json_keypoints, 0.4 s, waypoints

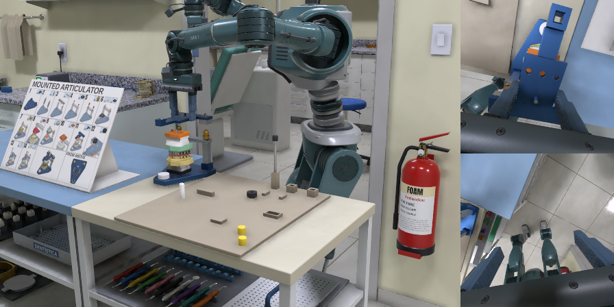R 398 -124 1191, 0 0 -100, 0 -100 0, 110. L 442 212 1039, 0 0 -100, 77 -64 0, 56. Base. Camera 417 1707 1332, -7 -96 -26, -100 8 -2
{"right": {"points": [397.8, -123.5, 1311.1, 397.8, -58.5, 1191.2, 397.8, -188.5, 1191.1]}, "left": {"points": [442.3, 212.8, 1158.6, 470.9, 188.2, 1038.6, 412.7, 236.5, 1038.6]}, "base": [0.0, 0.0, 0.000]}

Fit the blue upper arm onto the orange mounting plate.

{"right": {"points": [397.8, -123.8, 1311.2, 397.7, -58.7, 1191.2, 397.7, -188.7, 1191.2]}, "left": {"points": [442.2, 213.9, 1154.3, 467.1, 192.7, 1034.3, 416.2, 234.2, 1034.4]}}
